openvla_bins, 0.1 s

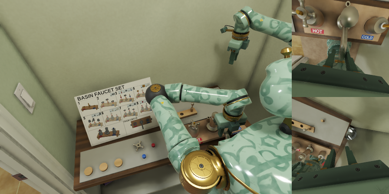R 442 -189 895, 11 71 70, 65 -59 49, 32. L 346 158 772, 11 71 70, 99 -17 2, 31. Base. Camera 1675, -10 -71 -70

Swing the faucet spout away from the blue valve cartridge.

128 128 128 128 128 128 73 132 127 128 128 129 128 83 128 128 128
